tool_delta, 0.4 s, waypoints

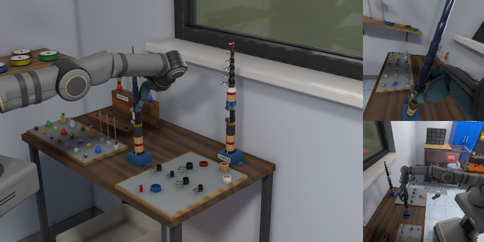R -144 560 1478, -48 87 -7, -14 0 99, 14, tips 13 20 105, 12 57 105, 6 37 56. Base. Camera 748, -1 38 92, 100 2 0

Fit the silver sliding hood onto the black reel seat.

R501500500501500499503t500498500i500502500m500500500 B500500500
